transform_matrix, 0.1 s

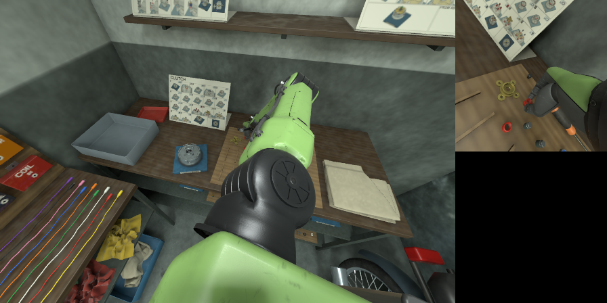R 238 -703 65, 0 1 -100, 57 -82 -1, 4, tips 15 33 124, 16 60 126, 7 43 67, -10 42 59. Base. Head -66 52. Camera 81 -70 740, 25 -56 -79, -91 -41 0
matrix: 0.820 0.573 -0.002 0.238 0.573 -0.820 0.006 -0.703 0.002 -0.006 -1.000 0.065; gripper: 0.004; thumb: 0.015 0.033 0.124; index: 0.016 0.060 0.126; middle: 0.007 0.043 0.067; ring: -0.010 0.042 0.059
base: 0.000 0.000 0.000
head: -1.153 0.909

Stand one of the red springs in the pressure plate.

matrix: 0.820 0.572 -0.004 0.238 0.572 -0.820 0.007 -0.703 0.000 -0.008 -1.000 0.065; gripper: 0.000; thumb: 0.016 0.040 0.123; index: 0.016 0.054 0.124
base: 0.001 0.000 0.002
